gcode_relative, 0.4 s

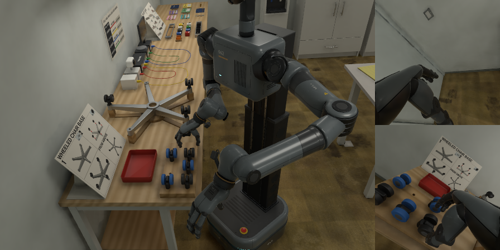R 334 -87 96, 4 5 -100, 76 -65 0, 67, tips 17 5 123, 27 88 125, 6 89 124, -13 40 67. L 594 379 245, 0 0 -100, -100 0 0, 96, tips 17 13 122, 29 -106 123, 6 -107 125, -18 -107 121. Base. Camera 916 840 1032, -43 -68 -60, -80 59 -9

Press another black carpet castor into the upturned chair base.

T1 G91 G1 X2.2 Y-1.1 Z-13.4 A0.0 B0.0 C0.0 S66.7
